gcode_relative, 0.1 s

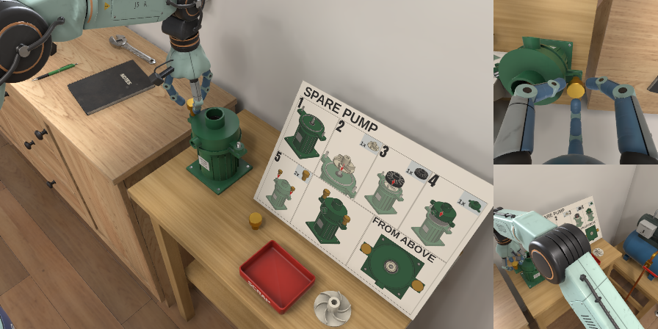R 580 219 958, -1 0 -100, 20 98 0, 36, tips 0 -26 147, 23 13 146, -22 13 146. Camera 274 -511 1625, 34 56 -75, 84 -54 -2

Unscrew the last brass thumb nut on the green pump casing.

G91 G1 X0.0 Y0.0 Z0.0 A0.0 B-0.1 C-12.6 S37.1
